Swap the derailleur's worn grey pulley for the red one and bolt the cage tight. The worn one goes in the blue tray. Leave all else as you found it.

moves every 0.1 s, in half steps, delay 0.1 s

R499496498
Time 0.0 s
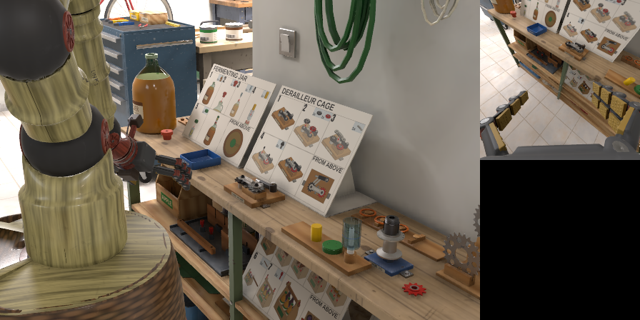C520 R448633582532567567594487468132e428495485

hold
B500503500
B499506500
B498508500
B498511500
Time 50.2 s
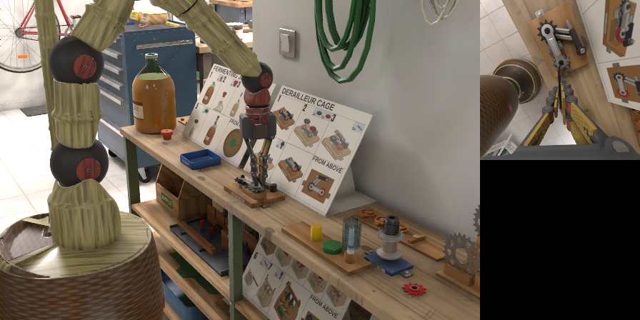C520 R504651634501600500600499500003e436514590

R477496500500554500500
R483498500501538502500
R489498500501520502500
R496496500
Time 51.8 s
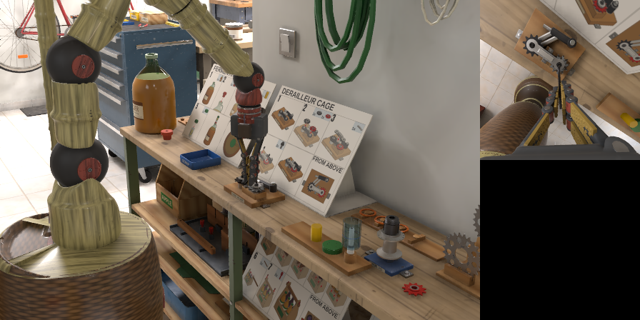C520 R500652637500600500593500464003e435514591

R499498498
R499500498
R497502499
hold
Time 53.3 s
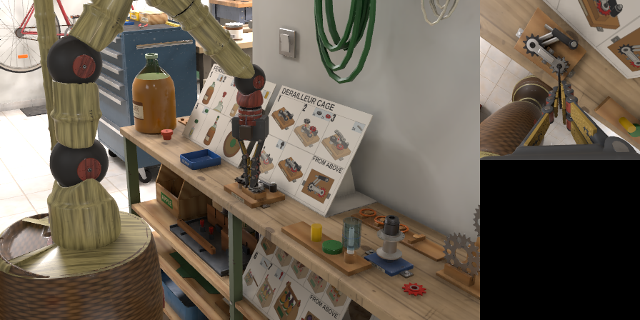C520 R502653637500600500597500475003e437515592

R533496498499422498500
R537496503499410498500
R540498511500402500500
R539498518500400500500
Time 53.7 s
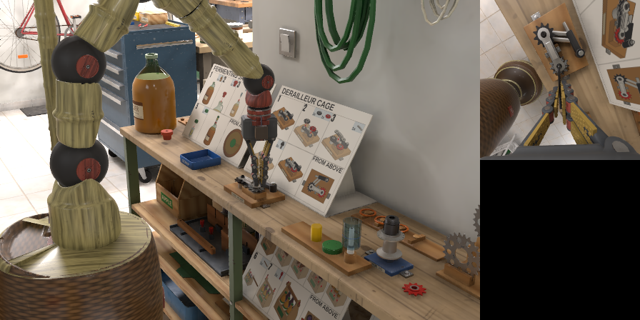C520 R509653637500600500596500529003e442517594

R533498526502400499500
R528496530501400497500
R521496535501400497500
R515496539502400499500
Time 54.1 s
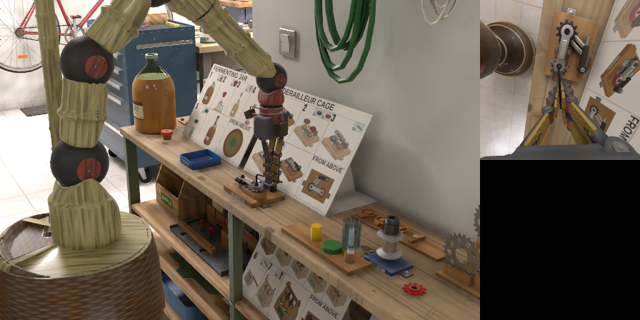C520 R516653642500600500555500584003e447520598

R507498542503402501500
R501498542503402501500
R493496543502400499500
R486496542502400499500
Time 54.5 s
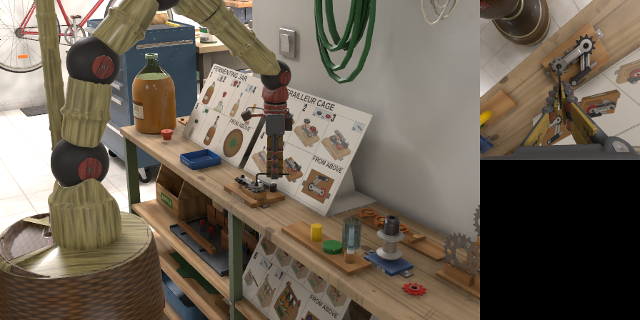C520 R518653651500600500489500599003e449522602

R478496538501400502500
R472496534501402502500
R466496528501402502500
R460496524501400502500
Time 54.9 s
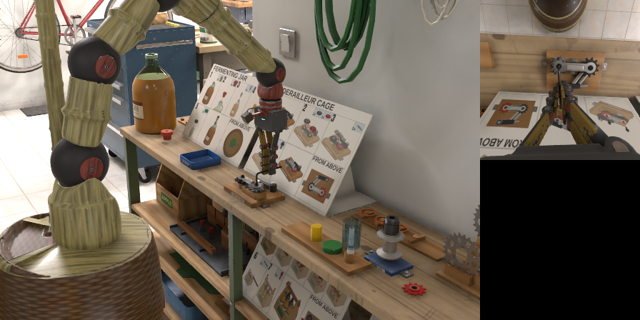C520 R514653659500600499428500569003e447522605

R457496516501400502500
R455496510499402503500
R454496502499402503500
R454496496499400503500
